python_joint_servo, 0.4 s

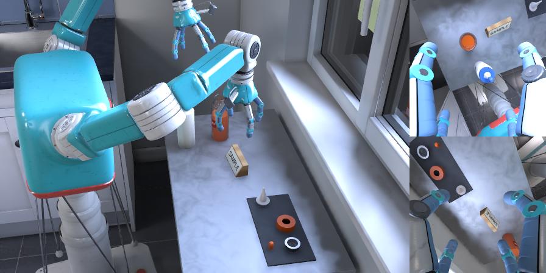R joints 132 79 -107 93 -57 95 121, 451 -346 293, 0 0 -100, -7 100 0, 95, tips 0 -56 123, 53 0 123, 0 53 123, -53 0 123. L joints 147 43 -110 85 -36 70 -18, 450 29 346, 17 -23 -96, 25 -93 26, 126, tips 0 73 123, 73 0 123, 0 -73 123, -73 0 123. Torso joints 327. Base. Camera 35 -1300 968, 26 78 -57, 94 -33 -2
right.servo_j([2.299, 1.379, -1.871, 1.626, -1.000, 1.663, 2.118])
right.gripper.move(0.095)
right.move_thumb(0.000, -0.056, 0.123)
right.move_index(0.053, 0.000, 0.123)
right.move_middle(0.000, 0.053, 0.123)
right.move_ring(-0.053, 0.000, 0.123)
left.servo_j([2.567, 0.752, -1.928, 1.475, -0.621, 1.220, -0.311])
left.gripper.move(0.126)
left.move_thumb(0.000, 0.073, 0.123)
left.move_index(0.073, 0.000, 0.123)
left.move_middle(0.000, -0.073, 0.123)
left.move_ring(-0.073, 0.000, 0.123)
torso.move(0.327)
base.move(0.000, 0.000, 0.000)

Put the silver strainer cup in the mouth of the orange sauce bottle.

right.servo_j([2.198, 1.432, -1.898, 1.583, -1.070, 1.606, 1.925])
right.gripper.move(0.068)
right.move_thumb(0.000, -0.044, 0.123)
right.move_index(0.036, 0.000, 0.123)
right.move_middle(0.000, 0.036, 0.123)
right.move_ring(-0.036, 0.000, 0.123)
left.servo_j([2.529, 0.910, -2.065, 1.818, -0.690, 0.596, -0.038])
